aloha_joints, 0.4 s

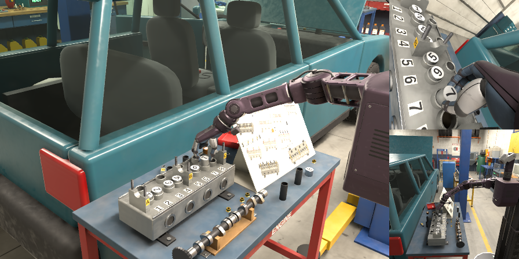R joints 77 33 -104 58 109 -30 -26, 632 -152 941, 0 2 -100, 77 64 2, 23, tips 13 21 104, 21 57 106, 5 55 105, -8 37 47, -18 35 43. Torso joints 781. Base. Camera -65 743 1559, 58 -70 -41, -76 -64 2
[1.341, 0.573, -1.813, 1.013, 1.902, -0.532, -0.447, 0.28, 0.013, 0.021, 0.104, 0.021, 0.057, 0.106, 0.005, 0.055, 0.105, -0.008, 0.037, 0.047, -0.018, 0.035, 0.043, 0.781, 0.000, 0.000, 0.000]

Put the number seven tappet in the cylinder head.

[1.307, 0.557, -1.791, 0.976, 1.910, -0.527, -0.482, 0.10, 0.015, 0.036, 0.100, 0.019, 0.047, 0.103, 0.005, 0.048, 0.103, -0.008, 0.037, 0.047, -0.018, 0.035, 0.043, 0.781, 0.000, 0.000, 0.000]
